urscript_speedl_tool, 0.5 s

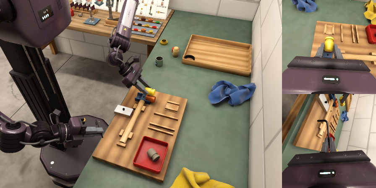R -166 682 472, 78 49 38, 45 -87 21, 4. L 19 719 735, 69 67 -26, -35 0 -94, 30. Base. Camera 825, -1 71 70, 100 1 0

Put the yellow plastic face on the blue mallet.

speedl(in_tool([0.000, 0.000, 0.000, 0.00, 0.00, 0.00]), a=5) # right
rq_move(254) # right
speedl(in_tool([-0.114, -0.002, -0.060, 0.00, 0.00, 0.00]), a=5) # left
rq_move(255) # left
set_base([0.000, 0.000, 0.000])
